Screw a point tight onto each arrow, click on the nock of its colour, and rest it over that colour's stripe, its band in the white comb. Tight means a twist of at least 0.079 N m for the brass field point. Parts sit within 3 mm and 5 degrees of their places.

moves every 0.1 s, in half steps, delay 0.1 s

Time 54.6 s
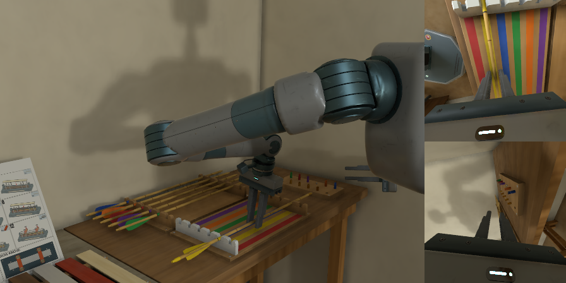C513 R622618642410512541496593464024e689627531 L532637567490599509426486566022e473558509

L501496497
L501486497
L499472498
L492452506
L481442516503500501500
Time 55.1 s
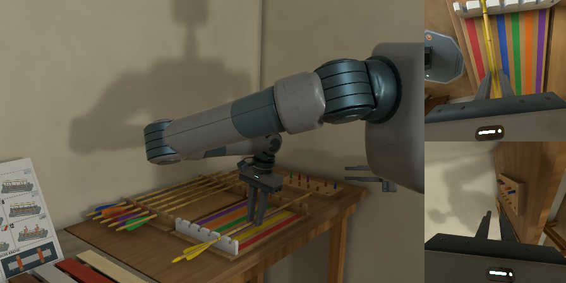C513 R622618642410512541496593464024e689627531 L532635567490599509426486566022e473558509

L456450537504500503500
L429466560504500504504e487460502
L401484585505500506500
L382492601506500508500
L373496608506500508500
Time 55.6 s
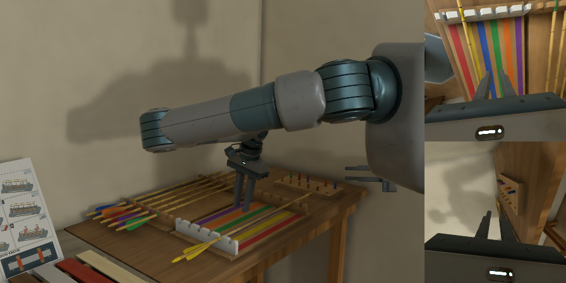C513 R622619642410512541496593464024e689627531 L520627578488599512426483566026e470551509

L370496611506500508500
L371498609506500508500
L378498605508500507500
L395496590508500507500
L418496569e513490531
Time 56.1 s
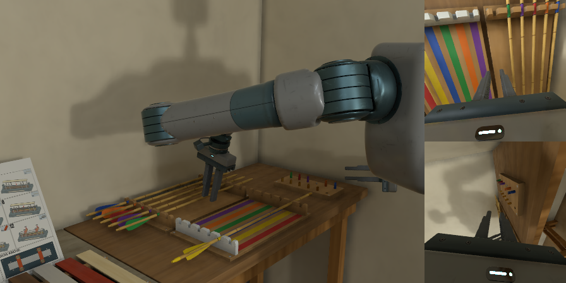C513 R622618642410512541496593464024e689627531 L497627598484598514427478565026e471548513

L448496544504500504500
L473498522
L489498510
hold
L500498500501500502500
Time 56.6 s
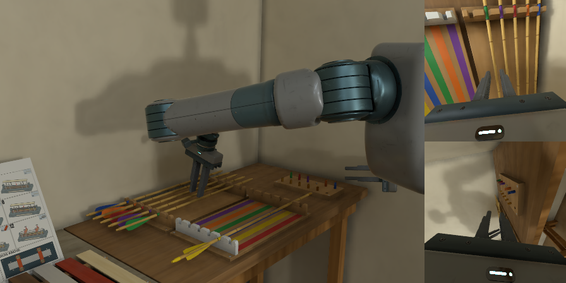C513 R622618642410512541496593464024e689627531 L485627608481597517428475564026e473546517

hold
hold
L500508500
L496522502
L494542505
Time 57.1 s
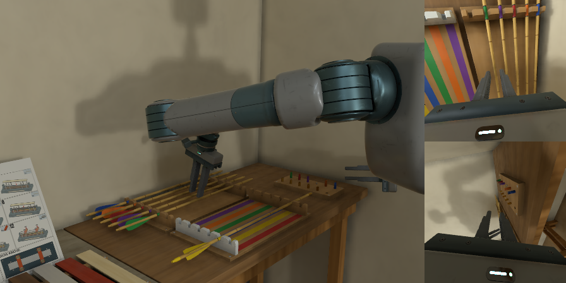C513 R622618642410512541496593464024e689627531 L485628608481597517428474564026e473546517

L490556507
L492552506
L494538505
L497518504
L499508498501500502474
